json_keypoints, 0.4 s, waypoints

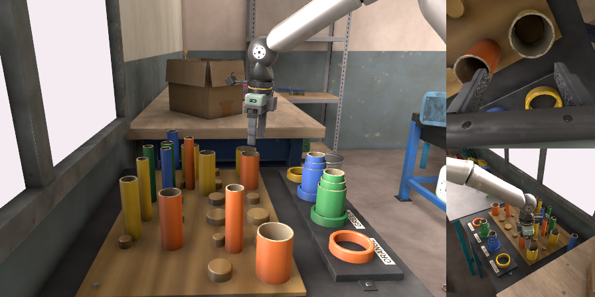R 595 -175 124, 4 -1 -100, -42 -91 -1, 76. Base. Camera 723 696 363, -4 -95 -30, -100 4 0
{"arm": {"points": [590.5, -174.1, 243.7, 615.6, -131.2, 124.3, 575.1, -218.5, 123.2]}, "base": [0.0, 0.0, 0.000]}

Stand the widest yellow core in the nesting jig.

{"arm": {"points": [619.6, -202.3, 228.5, 643.8, -160.5, 108.6, 596.4, -244.2, 108.4]}, "base": [0.0, 0.5, 0.000]}
